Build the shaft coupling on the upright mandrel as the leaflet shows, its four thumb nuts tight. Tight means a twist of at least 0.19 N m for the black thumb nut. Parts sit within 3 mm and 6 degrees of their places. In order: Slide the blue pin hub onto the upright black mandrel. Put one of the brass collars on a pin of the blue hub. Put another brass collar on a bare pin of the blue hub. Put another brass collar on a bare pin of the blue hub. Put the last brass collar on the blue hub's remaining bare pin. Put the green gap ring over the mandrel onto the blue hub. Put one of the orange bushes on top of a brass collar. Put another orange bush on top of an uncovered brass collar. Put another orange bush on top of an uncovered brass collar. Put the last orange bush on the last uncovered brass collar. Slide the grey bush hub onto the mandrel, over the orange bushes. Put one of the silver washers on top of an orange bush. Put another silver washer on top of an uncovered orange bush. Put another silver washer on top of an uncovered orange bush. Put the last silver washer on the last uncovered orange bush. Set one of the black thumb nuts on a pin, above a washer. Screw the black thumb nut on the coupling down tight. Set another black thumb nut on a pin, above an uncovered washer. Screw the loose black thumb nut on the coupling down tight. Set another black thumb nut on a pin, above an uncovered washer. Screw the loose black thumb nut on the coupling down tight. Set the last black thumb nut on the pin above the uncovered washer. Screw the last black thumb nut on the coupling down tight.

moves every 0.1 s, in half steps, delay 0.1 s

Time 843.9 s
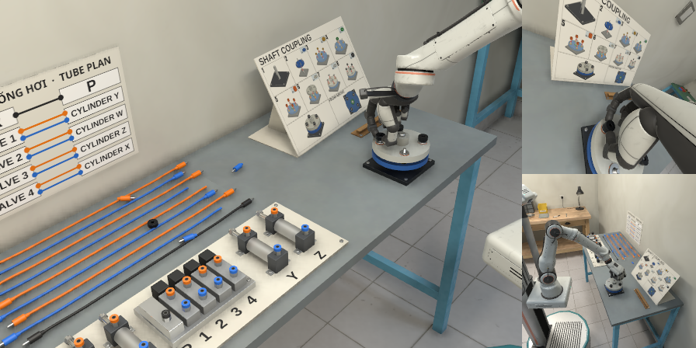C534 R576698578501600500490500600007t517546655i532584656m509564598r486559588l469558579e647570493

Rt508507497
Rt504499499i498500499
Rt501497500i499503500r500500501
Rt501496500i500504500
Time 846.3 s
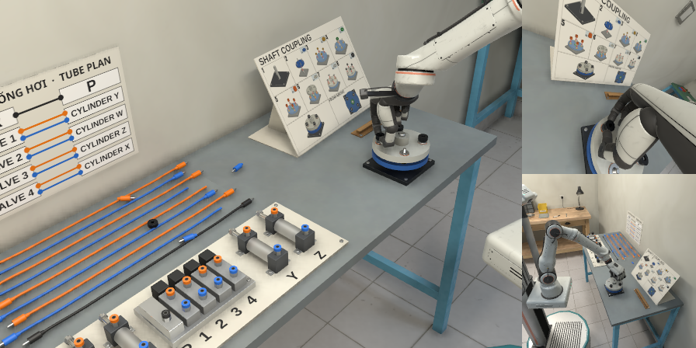C534 R576698578501600500490500600010t524544655i525586656m509564598r486559588l469558579e647570494

Rt494498500i506502500
Rt488502500i511498500
Rt486505500i513495500
Rt489506499i509494499
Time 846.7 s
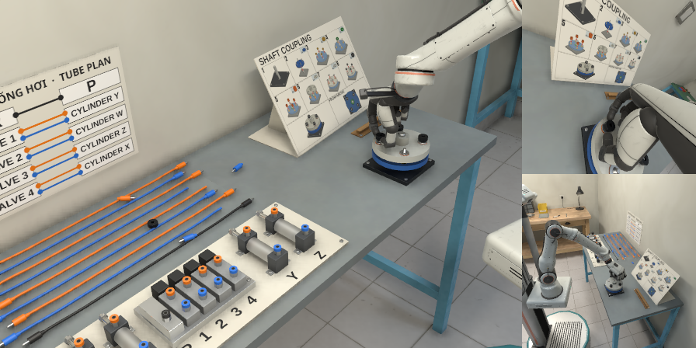C534 R576698578501600500490500600014t516541655i534589656m509564598r486559588l469558579e647570493

Rt497507499i503493499
Rt503509499i497492498
Rt507510498i495491497
Rt506506499i495494498
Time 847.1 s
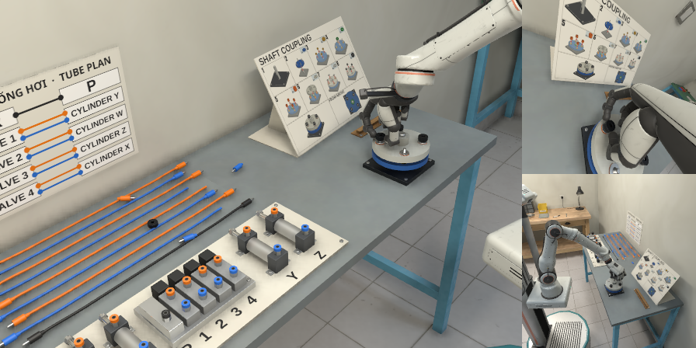C534 R576698578501600500490500600003t510548655i540581655m509564598r486559588l469558579e647570494

Rt507505499
Rt507505498i495495497
Rt509505498i495496497
Rt509505497i494496497
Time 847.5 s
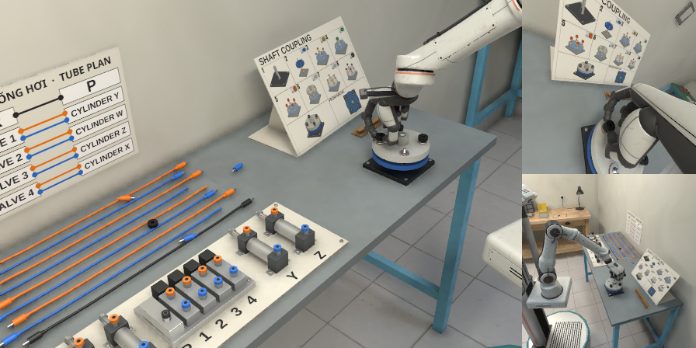C534 R576698578501600500490500600003t513548656i537582656m509564598r486559588l469558579e647570493

Rt510505497i494495497
Rt509506497i494495497
Rt509506497i495494497
Rt507507497
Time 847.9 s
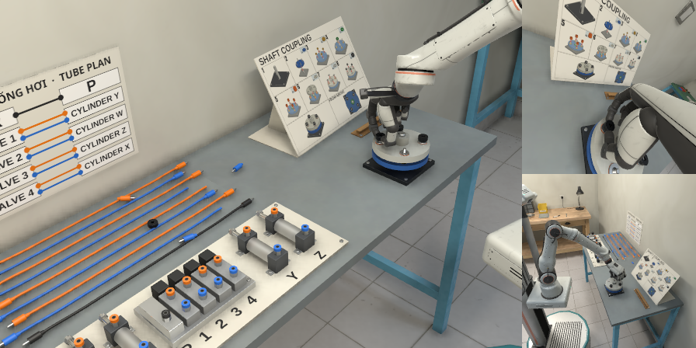C534 R576698578501600500490500600008t520545655i530585656m509564598r486559588l469558579e647570493

Rt503499499i498501499
Rt501496499i499504499
Rt500495500i500505500
Rt496497500i504503500
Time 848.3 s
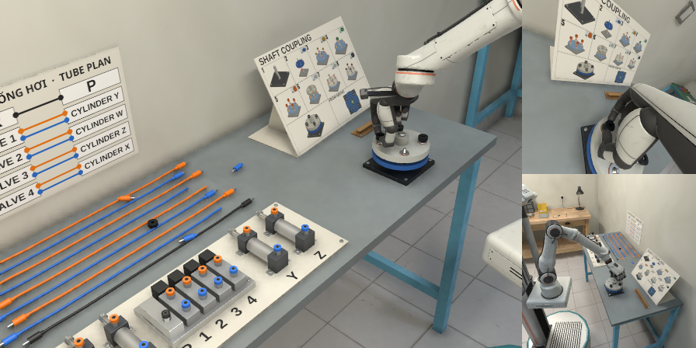C534 R576698578500600500490500600012t524543655i525587656m509564598r486559588l469558579e647570493

Rt490500500i509499500
Rt486504500i513496500
Rt488506500i512494500
Rt494507500i506494500
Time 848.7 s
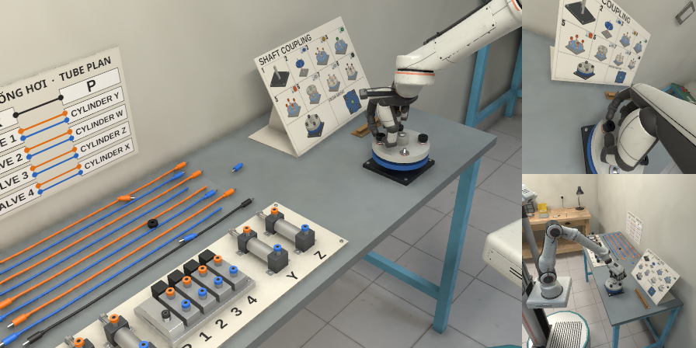C534 R576698578501600500490500600012t513542655i537587656m509564598r486559588l469558579e647570494

Rt501508499i499492498
Rt506510498i495491497
Rt507507499i495493498
hold
